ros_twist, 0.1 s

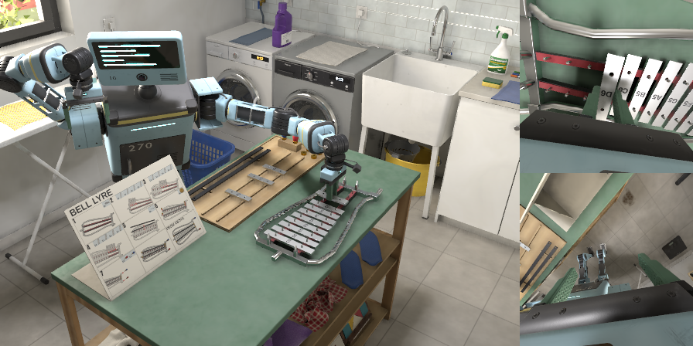R 361 -238 385, 0 0 -100, 0 -100 0, 110. L 605 553 63, 0 0 -100, 54 -84 0, 24. Base. Camera 2046 -290 1145, -80 31 -51, 36 93 0

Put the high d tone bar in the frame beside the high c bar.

right_twist: {linear: {x: 0.000, y: 0.000, z: 0.000}, angular: {x: 0.00, y: 0.00, z: 0.00}}
right_gripper: {position: 0.110}
left_twist: {linear: {x: 0.005, y: 0.009, z: -0.002}, angular: {x: 0.00, y: 0.00, z: 0.00}}
left_gripper: {position: 0.000}
cmd_vel: {linear: {x: 0.000, y: 0.000}, angular: {z: 0.00}}
